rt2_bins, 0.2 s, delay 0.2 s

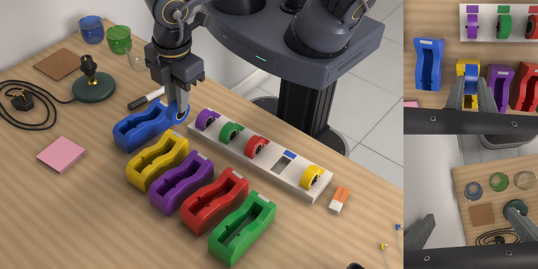R 419 -344 308, 0 0 -100, 0 100 0, 110. L 537 157 143, 0 -1 -100, -7 100 -1, 18. Camera 929 686 743, -44 -52 -73, -74 67 -3

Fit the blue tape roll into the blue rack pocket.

0 128 128 128 128 128 128 0 109 160 127 127 128 133 255
